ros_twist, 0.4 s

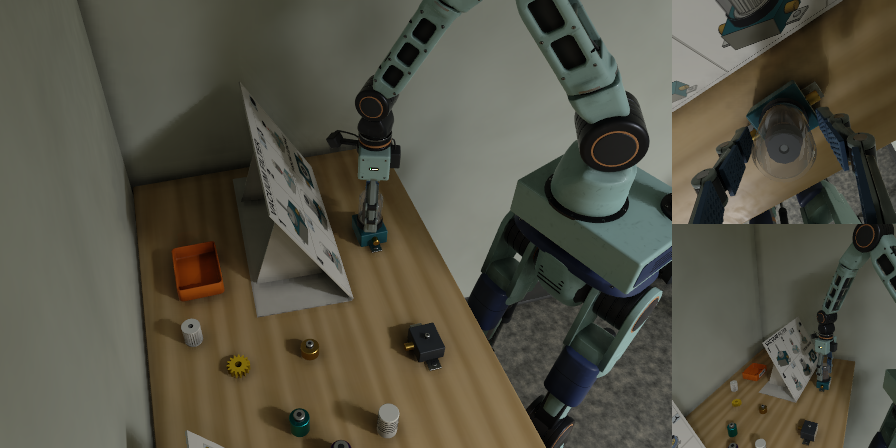R 274 -318 73, -1 0 -100, -64 -77 1, 74. Camera 929 428 1001, -43 -57 -70, -80 60 1

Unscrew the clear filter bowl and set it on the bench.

twist: {linear: {x: 0.000, y: 0.000, z: 0.000}, angular: {x: 0.00, y: 0.00, z: 0.00}}
gripper: {position: 0.034}
